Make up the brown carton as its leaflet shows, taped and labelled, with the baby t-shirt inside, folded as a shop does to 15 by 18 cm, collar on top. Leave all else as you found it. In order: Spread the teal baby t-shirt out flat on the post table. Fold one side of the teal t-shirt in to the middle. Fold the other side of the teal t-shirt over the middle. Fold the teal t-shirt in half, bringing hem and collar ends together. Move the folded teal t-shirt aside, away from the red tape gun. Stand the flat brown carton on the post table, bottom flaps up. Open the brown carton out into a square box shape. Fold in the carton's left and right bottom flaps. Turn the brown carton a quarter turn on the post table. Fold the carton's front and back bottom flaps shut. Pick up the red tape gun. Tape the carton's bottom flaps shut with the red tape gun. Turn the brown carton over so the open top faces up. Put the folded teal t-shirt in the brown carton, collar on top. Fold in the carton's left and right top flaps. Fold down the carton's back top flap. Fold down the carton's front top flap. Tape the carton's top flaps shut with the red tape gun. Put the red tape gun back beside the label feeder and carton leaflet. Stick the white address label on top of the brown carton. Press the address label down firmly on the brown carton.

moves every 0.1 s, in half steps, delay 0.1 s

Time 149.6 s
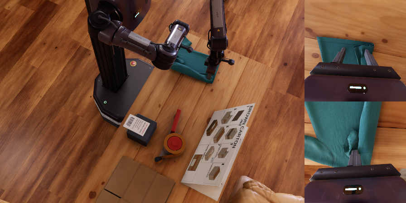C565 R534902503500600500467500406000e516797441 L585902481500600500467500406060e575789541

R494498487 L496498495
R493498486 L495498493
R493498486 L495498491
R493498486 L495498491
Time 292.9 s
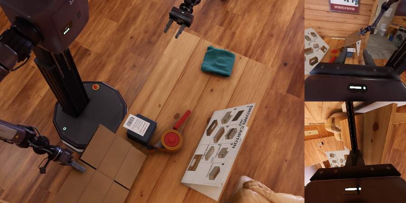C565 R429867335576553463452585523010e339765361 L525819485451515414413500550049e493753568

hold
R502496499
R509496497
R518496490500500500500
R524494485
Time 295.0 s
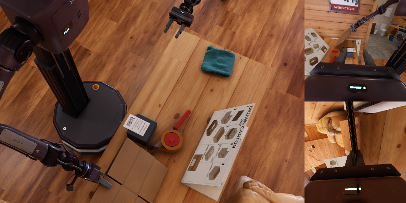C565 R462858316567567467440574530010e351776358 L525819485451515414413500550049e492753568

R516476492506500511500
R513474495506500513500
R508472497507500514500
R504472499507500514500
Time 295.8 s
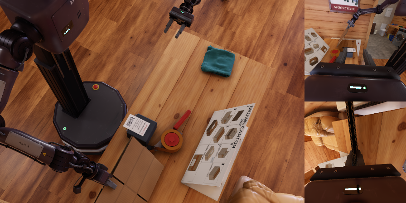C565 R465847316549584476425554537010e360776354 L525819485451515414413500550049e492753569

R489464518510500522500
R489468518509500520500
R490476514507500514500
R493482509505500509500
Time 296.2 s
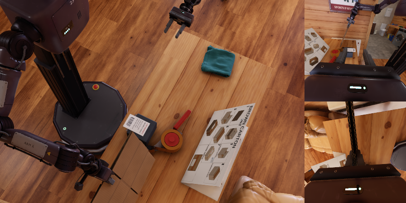C565 R463840319534593483417538541010e369776352 L526819485451515414413500550049e492753569

R494490506
hold
R496498501500500500500
hold
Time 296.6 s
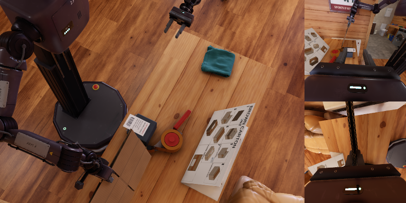C565 R462839320531594485416535542010e370776351 L525819485451515414413500550049e492753569

hold
R499496503500500500500
R497492503501500502500e511494496
R491484505501500504500e513488494
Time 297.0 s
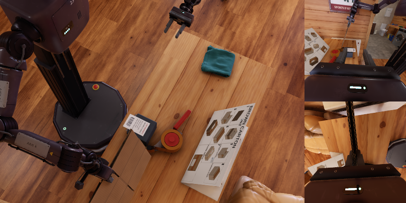C565 R462838320530594485416534542010e370775351 L525819485451515414413500550049e492753569

R489478504504500505500e514484491
R487476506505500507500e516482490
R486472507505500509500e518478490
R484468510505500509500e517472488
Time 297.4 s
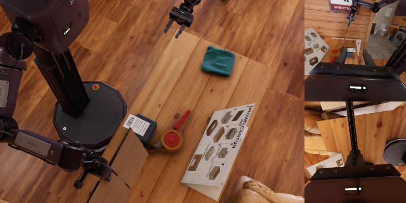C565 R460834321525596488414528542010e372771349 L525819485451515414413500550049e492753569

R484468510503500509500e514456485
R482468510503500509500e513440483
R482470510505500509500e512436485
R482474510505500509500e513444489
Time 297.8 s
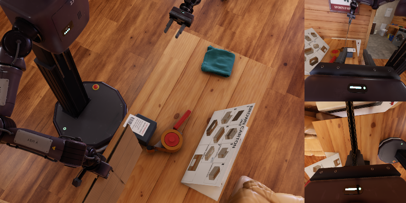C565 R457828323518598491412520543010e374759346 L525819485451515414413500550049e492753569

R482476510505500509500e516454492
R482478515503500509500e514454493
R483482519503500509500e515456495
R483482523506502511500e516458499 Le504500499
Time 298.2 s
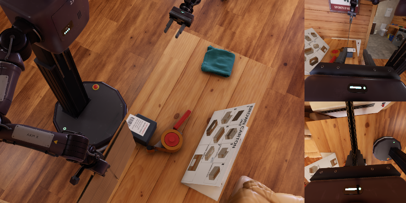C565 R454823326511599495411512544010e375749345 L525819485451515414413500550049e492753569

R485482531506502511500e519456500
R487484534503500509500e517462500 L496502501
R490486537503500508500e520468502 L496502499
R494490538505502507500e520474502 L495504498498500501500
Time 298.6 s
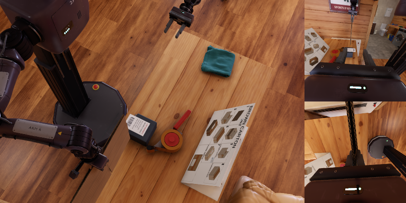C565 R451820332503600498411503545010e377740345 L525820485451515414413500550049e493753568

R499492539e520482502 L494508496
R506494540501500502500e520482502 L494512494498500501500
R514498546e526484502 L492514490496498501500
R520498557e533480503 L492518490496498501500
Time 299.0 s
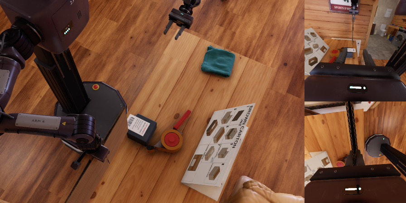C565 R452819339500600500411500546010e379737345 L525821484450513414413500550049e493755568

R526498567e538468506 L493520492496498501500
R533498575e552464509 L492522490
R537498582e560462513 L490524489496500501500
R540498590e567472515 L491524486496498501500
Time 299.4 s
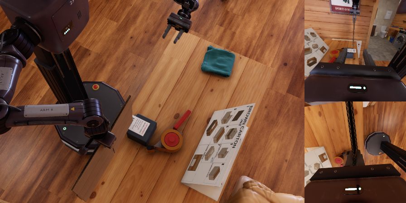C565 R459819356500600500411500546010e390729347 L523827481451510413413500549049e494761565

R541496594e572482517 L489526487497498503500
R544498595 L489524487495498504500
R546498594 L489524487
R546498594 L491524486496498501500
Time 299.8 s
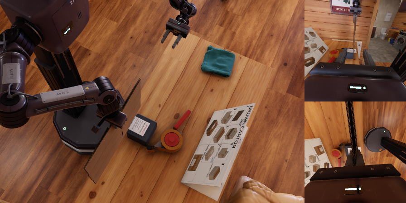C565 R469819376500600500411500546010e405726351 L522833479452506412412500548049e494767563

R546498594 L491522486496498501500
R544498589e578496541 L490524489496498501500
R540496584e572484549 L490520489496498501500
R535496577e565478552 L490518489496498501500
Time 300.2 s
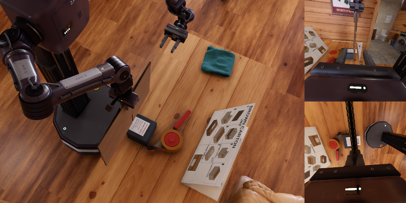C565 R479819396500600500411500546010e422725360 L521838476453503412412500547049e493773560

R532498567e557488548 L492516488
R528498556e546498541 L493514492498500501500
R522498545 L493508492
R513498531 L494506494
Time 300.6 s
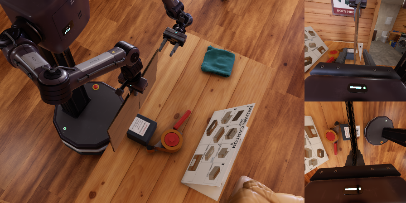C565 R487819411500600500411500546010e432723369 L519842474454500411411500546049e493777558

R507498519 L494504496500500500500
R501498508
hold
hold
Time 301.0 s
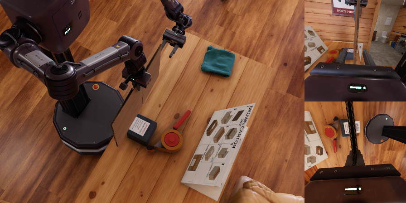C565 R489819415500600500411500546010e434723371 L519843473454500411411500546049e493777558

hold
hold
R495498498
hold
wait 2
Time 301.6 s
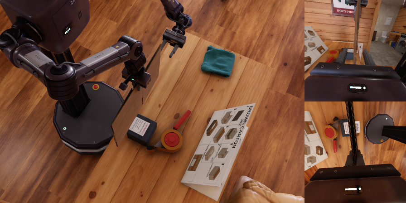C565 R488819414500600500411500546010e434723371 L519843473454500411411500546049e493777558

B500502500
B501509500
B502518500
B503528500
R503498508 B504536500
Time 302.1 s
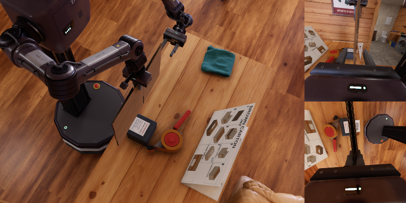C565 R491819417500600500411500546010e438723376 L522843477454501411411500546049e497778563

L503500508 B505543501
B506548501
B506551500
B506552500
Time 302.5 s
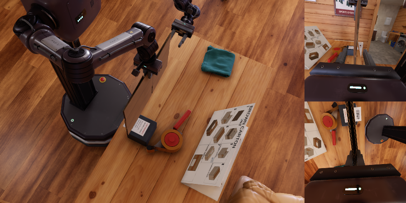C565 R502819432500600500411500546010e447723388 L532843491454500411411500546049e506777576

B506553500
B506552500
B506548500
B505543501
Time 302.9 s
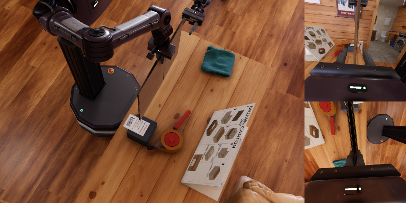C565 R517819453500600500411500546010e464723411 L548843512454500411411500546049e524777598

B504537501
L494496496500500500500 B503529500
B503520500
B502511500
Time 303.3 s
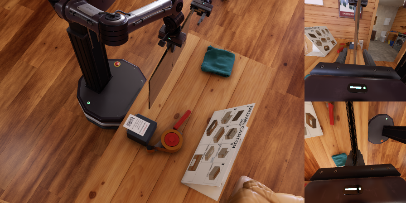C565 R527819466500600500411500546010e472723421 L558843525454500411411500546049e532777610

hold
hold
hold
hold
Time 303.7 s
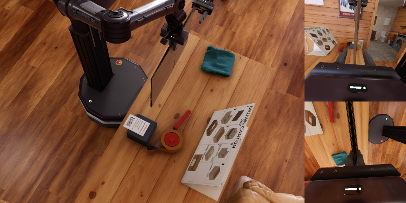C565 R527819466500600500411500546010e473723422 L558843525454500411411500546049e532777610

L499500504
hold
hold
hold
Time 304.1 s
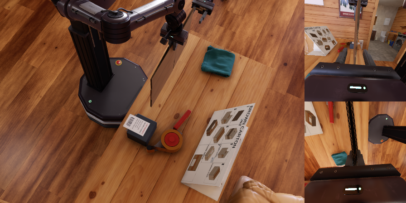C565 R528819467500600500411500546010e473723423 L558843526454500411411500546049e532778610

hold
R496500499 L496500499
R496512501e504516505 L496512501e501520496
R498528501e503532503 L498528501e501536496
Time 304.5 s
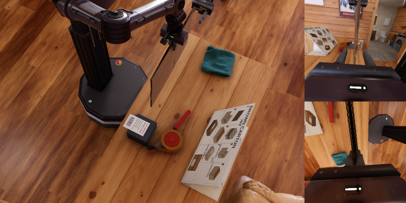C565 R528819466500600500411500546010e473723423 L558843526454500411411500546049e532778610

R497542499e503544503 L497542499e500548494
R497550499e505550502 L497550499e500554489
R496548499e505548502 L497550499e501552491
R497540499e503544503 L497542499e501546496
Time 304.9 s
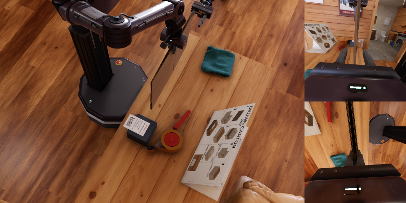C565 R528828467500600500411500546010e473732423 L558852526454500411411500546049e532787609

R496540499e503544503 L496540499e501546496
R496538499e503544503 L496538499e501546496
R497536499e503542503 L496536499e501544497
R497528499e501536502 L497528499e501538502
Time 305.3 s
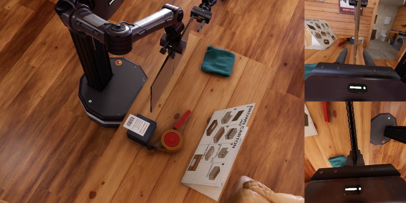C565 R527838467500600500411500546010e473742423 L558862526454500411411500546049e532796609

R497514499e501522502 L497514499e501524502
hold
hold
hold
